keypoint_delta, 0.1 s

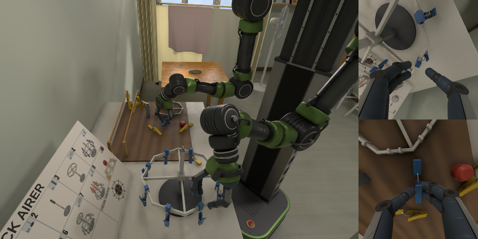R -58 627 854, 2 100 -1, 94 -3 -33, 5, tips 0 -12 145, 12 10 146, -12 11 147. L 87 506 326, -32 94 -9, 71 17 -69, 28, tips 0 23 145, 12 -22 147, -12 -21 146. Base. Camera 662, 2 58 81, 100 -3 0

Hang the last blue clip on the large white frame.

R500471499505500499495500502t500508497i500495498m500492497 L500500500503501497497499503t500499500i500500500m500500500 B500500500
